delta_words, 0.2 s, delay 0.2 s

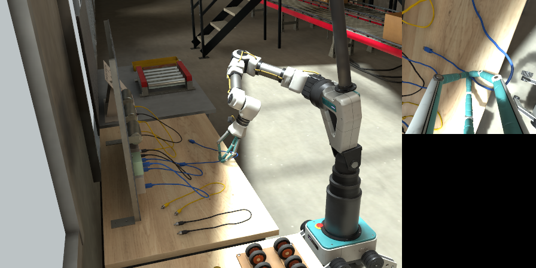R 34 971 1762, -47 88 1, 88 47 -3, 0, tips 0 -5 201, 5 2 202, -8 4 201. Base. Camera 986, -3 43 90, 100 7 0

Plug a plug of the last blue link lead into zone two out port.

R left 1 down 1 away 1 tipaway 0 open 2t500507496i490495493m510495494 B500500500
